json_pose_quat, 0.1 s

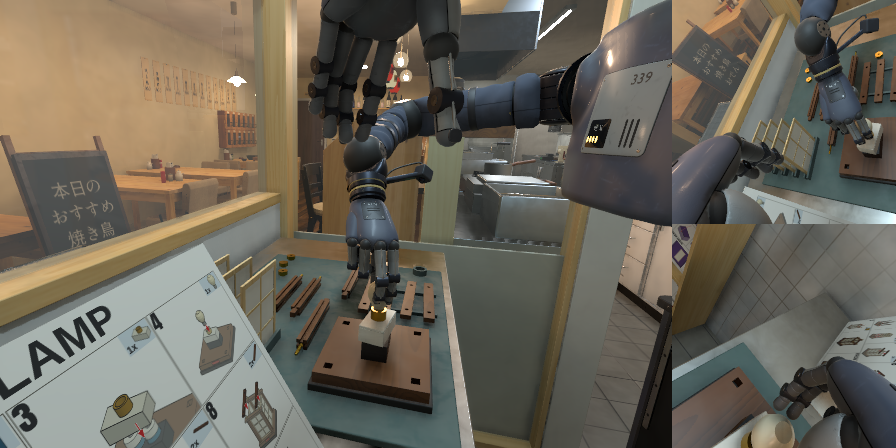R 435 6 151, 0 -1 -100, -14 99 -1, 46, tips 15 16 125, 23 77 126, 6 77 125, -10 41 66, -21 39 60. L 451 230 387, 0 0 -100, -50 87 0, 96, tips 15 12 123, 21 -106 124, 4 -106 125, -13 -107 122, -28 -104 102. Base. Camera 482 520 380, 4 -97 -24, -100 -5 2
{"right": {"position": [0.435, 0.006, 0.151], "rotation": [0.002, -0.069, 0.998, -0.004], "gripper": 0.046, "thumb": [0.015, 0.016, 0.125], "index": [0.023, 0.077, 0.126], "middle": [0.006, 0.077, 0.125], "ring": [-0.010, 0.041, 0.066], "little": [-0.021, 0.039, 0.060]}, "left": {"position": [0.451, 0.230, 0.387], "rotation": [0.000, -0.259, 0.966, 0.000], "gripper": 0.096, "thumb": [0.015, 0.012, 0.123], "index": [0.021, -0.106, 0.124], "middle": [0.004, -0.106, 0.125], "ring": [-0.013, -0.107, 0.122], "little": [-0.028, -0.104, 0.102]}, "base": [0.000, 0.000, 0.000]}

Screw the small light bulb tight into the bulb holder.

{"right": {"position": [0.434, 0.007, 0.150], "rotation": [-0.001, -0.246, 0.969, -0.002], "gripper": 0.047}}
